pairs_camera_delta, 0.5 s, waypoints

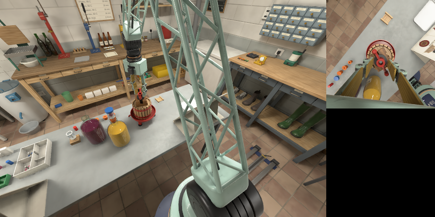R -170 -121 889, 0 72 70, 90 31 -32, 59. Camera 1588, 0 -72 -70

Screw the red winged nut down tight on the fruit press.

position x=+5 y=-37 z=-48 rotation rx=-0.1 ry=+0.2 rz=+0.2 grip=+75
